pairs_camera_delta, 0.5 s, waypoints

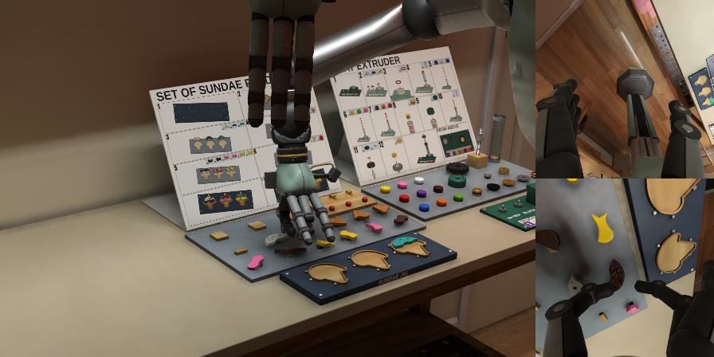R 55 114 1717, 5 99 8, 39 6 -92, 26, tips 0 -23 129, 23 102 129, 0 21 131, -23 102 130. L 14 -93 965, -3 93 36, 4 -35 93, 126, tips 0 76 145, 23 -74 147, 0 -74 147, -23 -74 147. Base. Camera 765, 4 -93 -36

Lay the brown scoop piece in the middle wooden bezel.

R: position x=-4 y=+26 z=+12 rotation rx=+0.1 ry=+0.4 rz=+0.5 grip=-1 thumb thumb_x=+0 thumb_y=+0 thumb_z=+0 index index_x=+0 index_y=+0 index_z=+0 middle middle_x=+0 middle_y=+0 middle_z=+0 ring ring_x=+0 ring_y=-1 ring_z=+0 | L: position x=+1 y=+0 z=+0 rotation rx=+0.0 ry=-0.1 rz=+0.1 | base forward=+0 left=+0 turn_left=+0.0
